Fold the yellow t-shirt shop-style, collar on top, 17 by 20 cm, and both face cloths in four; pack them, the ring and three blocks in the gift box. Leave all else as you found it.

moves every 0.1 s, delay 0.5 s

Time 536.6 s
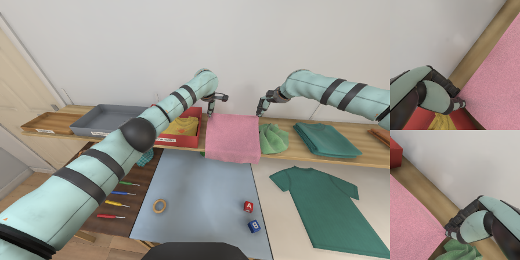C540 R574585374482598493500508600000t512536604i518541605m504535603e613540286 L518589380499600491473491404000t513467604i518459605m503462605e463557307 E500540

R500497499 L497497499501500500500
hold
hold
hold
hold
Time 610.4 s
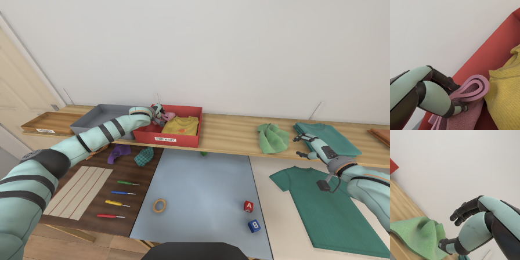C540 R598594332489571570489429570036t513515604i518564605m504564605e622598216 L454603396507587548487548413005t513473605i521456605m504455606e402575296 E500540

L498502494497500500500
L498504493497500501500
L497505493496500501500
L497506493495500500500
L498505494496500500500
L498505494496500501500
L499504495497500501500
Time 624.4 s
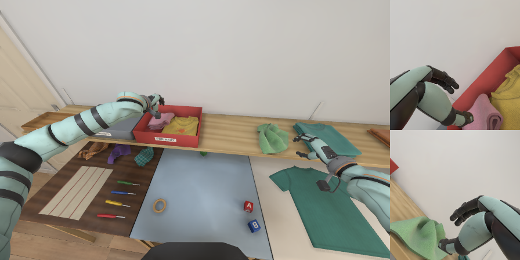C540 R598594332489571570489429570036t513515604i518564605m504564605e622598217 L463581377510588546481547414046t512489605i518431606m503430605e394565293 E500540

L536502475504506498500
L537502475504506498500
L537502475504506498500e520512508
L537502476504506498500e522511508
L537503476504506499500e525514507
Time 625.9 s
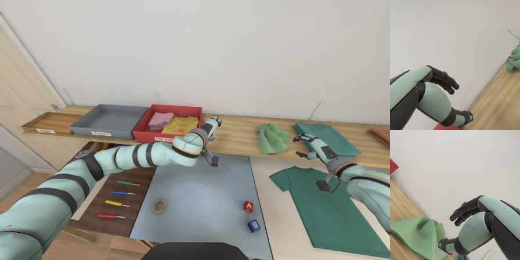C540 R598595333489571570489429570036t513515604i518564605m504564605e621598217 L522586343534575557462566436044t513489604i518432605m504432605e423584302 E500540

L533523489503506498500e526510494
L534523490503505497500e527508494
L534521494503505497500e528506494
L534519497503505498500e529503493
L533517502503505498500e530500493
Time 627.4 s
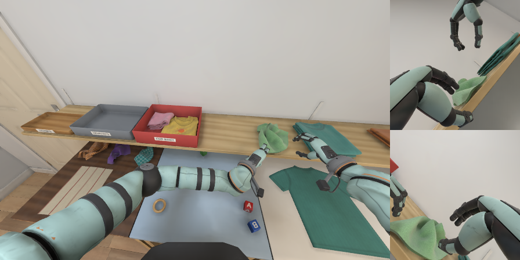C540 R598594333489571570489429570036t513515604i518564605m504564605e621598217 L571613336555562556457579456044t513489604i518432605m504432605e463591296 E500540

L507503507e512492499
L508504507
L508504508
L508503507
L507503507
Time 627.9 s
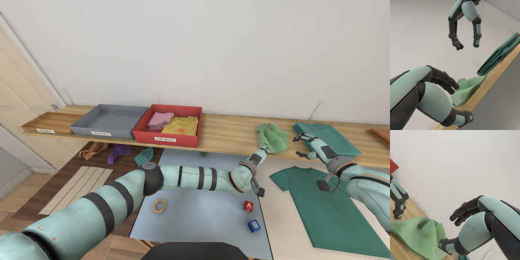C540 R598595333489571570489429570036t513515604i518564605m504564605e621598217 L573614337555562556457579456044t513489604i518432605m504432605e466589297 E500540

L505503505
L503501503
L501500501
hold
hold
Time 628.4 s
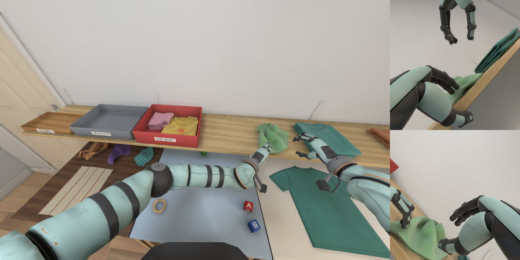C540 R598594332489571570489429570036t513515604i518564605m504564605e621598217 L578617342555562556457579456044t513489604i518432605m504432605e473588294 E500540

hold
L498500498
L498501497
L498500496
L498499495
L496499494
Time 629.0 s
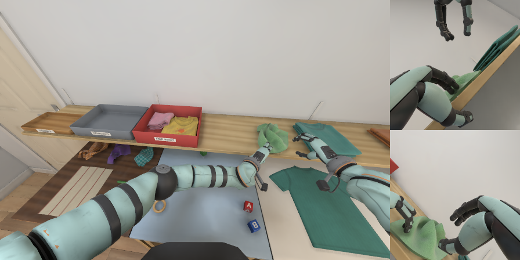C540 R598594333489571570489429570036t513515604i518564605m504564605e621598217 L579618343555562556457579456044t513489604i518432605m504432605e476588293 E500540

L495498493
L495498492
L494498492
L493498490
L493498490e494501503
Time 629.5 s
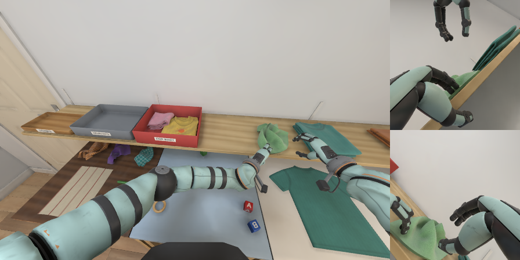C540 R598595332489571570489429570036t513515604i518564605m504564605e621598217 L579619341555562556457579456044t513489604i518432605m504432605e474589293 E500540

L495499494
hold
hold
hold
L500495500
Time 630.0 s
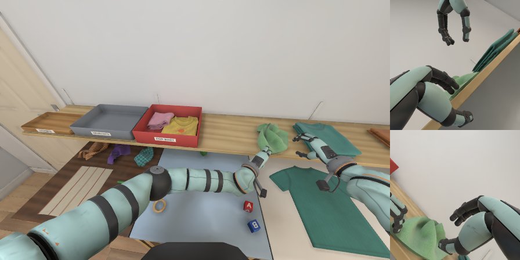C540 R598594333489571570489429570036t513515604i518564605m504564605e621598217 L576619337555562556457579456044t513489604i518432605m504432605e470591294 E500540

L501493501
L502493503
L502493505
L504496508
L505499510
L504501509
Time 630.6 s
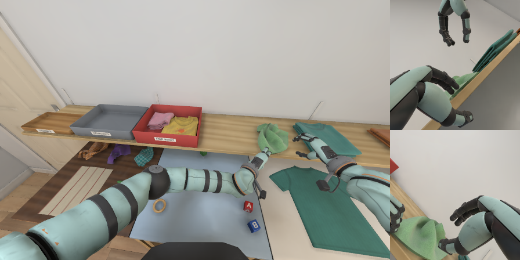C540 R598595333489571570489429570036t513515604i518564605m504564605e621598217 L576619337555562556457579456044t513489604i518432605m504432605e470590294 E500540

L503502505
L501503502
L500503500
hold
hold
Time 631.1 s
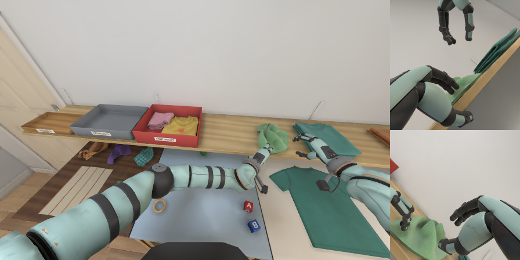C540 R598594333489571570489429570036t513515604i518564605m504564605e621598217 L578617341555562556457579456044t513489604i518432605m504432605e473588294 E500540

L499499499
hold
hold
hold
hold
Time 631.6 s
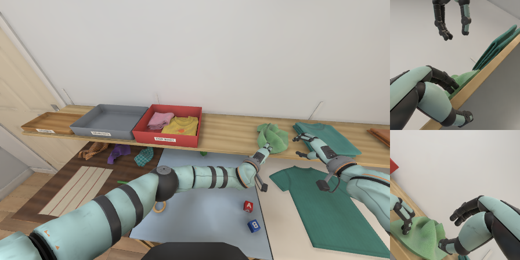C540 R598594333489571570489429570036t513515604i518564605m504564605e621598217 L580619343555562556457579456044t513489604i518432605m504432605e476588292 E500540

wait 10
L498499499
hold
hold
L499499499
Li500501500m500500501
hold
hold
L499499499
Lm500501500
hold
hold
L498499498
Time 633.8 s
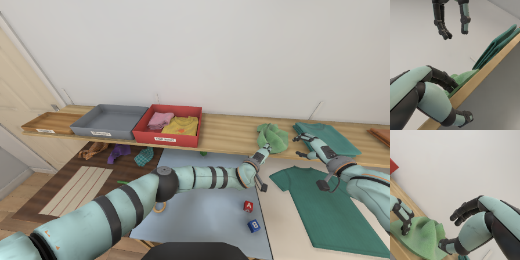C540 R598594333489571570489429570036t513515604i518564605m504564605e621598217 L580620343555561556457579456045t513489604i518432605m504432606e476588292 E500540

L497499495
L496499494i500502499m500502499
L495499494
L495499493
L496499493
L496500494
L495500494i501502501m500502500
L496499495500500501500m500503500
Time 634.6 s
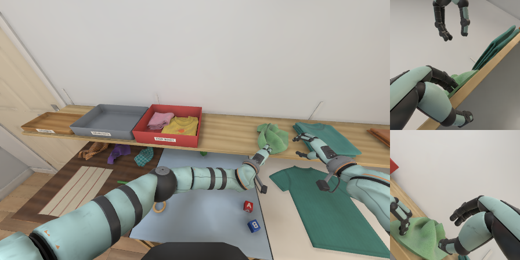C540 R598594333489571570489429570036t513515604i518564605m504564605e621598217 L578620341555561556457579456045t513489604i518432605m504432605e474589292 E500540

hold
L499499498i500503500
hold
Li499503500
L498499498m500504500
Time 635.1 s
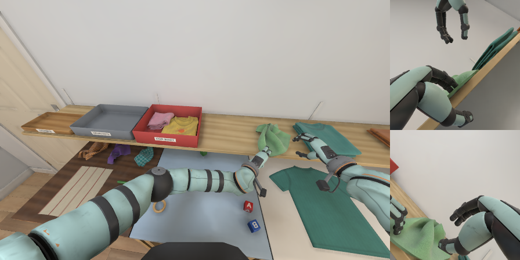C540 R598594333489571570489429570036t513515604i518564605m504564605e621598217 L577620338555562556457579456045t513489604i518431605m504431605e472591293 E500540

L498499497
L497499496i500503499
L497500496
L497500497m500503499
hold
Li500502500
hold
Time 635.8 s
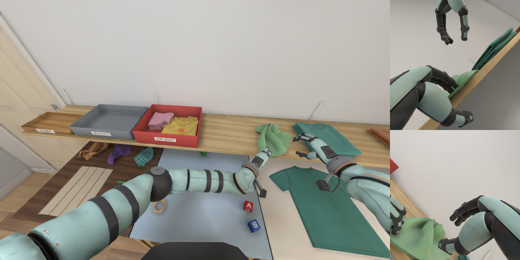C540 R598595333489571570489429570036t513515604i518564605m504564605e621598217 L577620338555562556457579456044t513489604i518432606m503432606e471591293 E500540

hold
L499498500t500495500i500505500m500506500
L500497500m500505500
L500496500t500495500m500505500
L500496500t500496500i500504500m500505500
L500496501t500496500i500504500m500505500
L500496500t500496500i500504500m500505500
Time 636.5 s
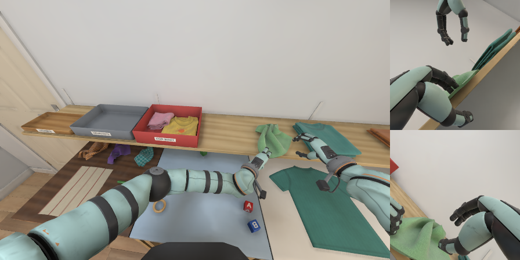C540 R598594333489571570489429570036t513515604i518564605m504564605e621598217 L576620337555562556457579456044t513489604i518433605m503432605e470592293 E500540

L500496500t500496500i500504500m500505500e504495501
L500496500t500496500i500504500m500505500e504493502
L500495500t500496500i500504500m500506500e504493502
L500495500t500496500i500504500m500506500e505493503
L500495501t500496500i500504500m500506499
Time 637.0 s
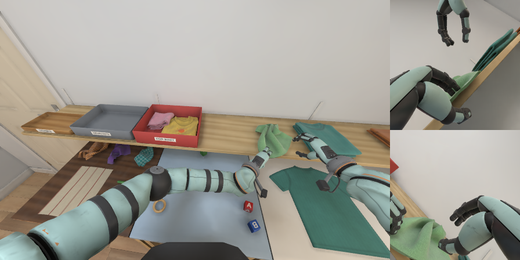C540 R598594333489571570489429570036t513515604i518564605m504564605e621598217 L577618338555562556457578456031t513483604i518439605m503438605e471591294 E500540

L500496500t500496500i500504500m500506499
L500495500t500496500i500504500m500506500
L500495500t500496500i500504500m500505500
L500496500t499496500i500504500m500505500
L499496500t499495500i500505500m500506500
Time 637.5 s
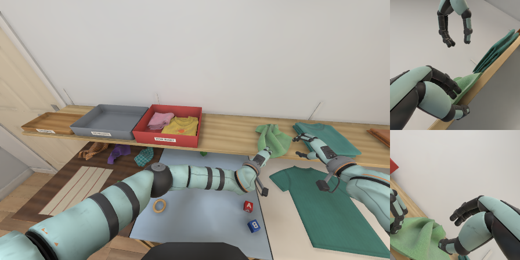C540 R598595333489571570489429570036t513515604i518564605m504564605e621598217 L578617338555562556457579456021t513478604i518444605m503445606e472587295 E500540

Lt500495500i500505500m500506500
Lt500495500i500505500m500506500
L499498499t500495500i500505500m500507499
Lt500494500i500506500m500507499
Lt500492499i500507498m500503498
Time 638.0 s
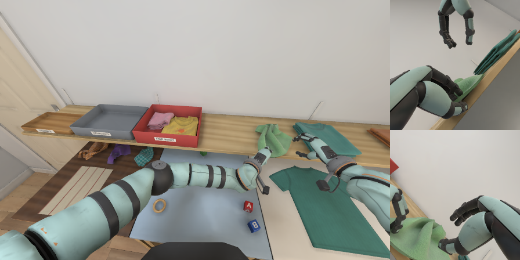C540 R598594333489571570489429570036t513515604i518564605m504564605e621598217 L578616339555562556457578456007t513472605i518450605m503453606e473586295 E500540

Lt500496499i500508498m501502498
Lt501486496i499509497m501508497
Lt502478492i498513495m501511495
Lt503472488i497516493m501513494
hold
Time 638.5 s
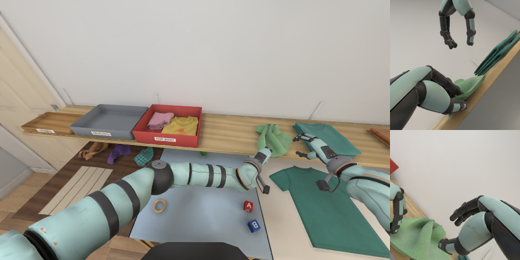C540 R598594333489571570489429570036t513515604i518564605m504564605e621598217 L578615339555562556457579456001t512470606i518454607m503457607e473586296 E500540

Lt503472489
hold
hold
hold
hold
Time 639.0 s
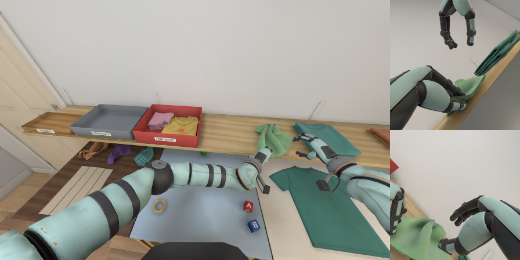C540 R598594333489571570489429570036t513515604i518564605m504564605e621598217 L578615339555562556457579456000t512470606i519456606m502457607e473586296 E500540

hold
L497496499
L494492499499499500500
L490488499499498500500
L485487498499498500500e488493509
L481490498499497500500e485493510
L478494498499497501500
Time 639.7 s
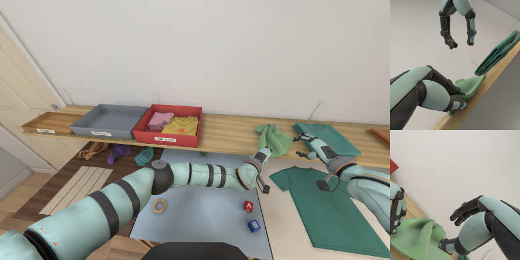C540 R598594333489571570489429570036t513515604i518564605m504564605e621598217 L578614339555562556456578456000t513469606i519456606m507458607e472586296 E500540

L477496499499497501500
L476496500499497501500
L474497501499496501500
L473497501500496501500e479501504
L473498500500497501500e479500504
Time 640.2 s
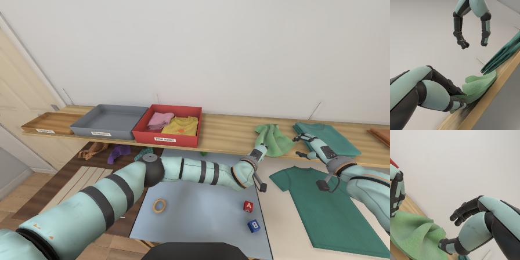C540 R598594332489571570489429570036t513515604i518564605m504564605e621598217 L570610339551564557458577452000t513469606i519456606m507458607e464584300 E500540

L473498500499497501500e479501503
L474498501499496500500e480502502
L474498501499496500500
L474499501499496501500
L475499501499496501500
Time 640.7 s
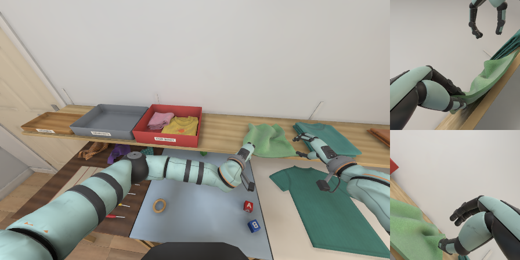C540 R598594332489571570489429570036t513515604i518564605m504564605e621598217 L556609339546566559459575448000t513469606i519456606m507458607e452585303 E500540

L475499501499496500500
L475498501500496500500e482501499
L475498501500496501500e483499499
L475499501499496501500e483501498
L477499501499496500500e484502497
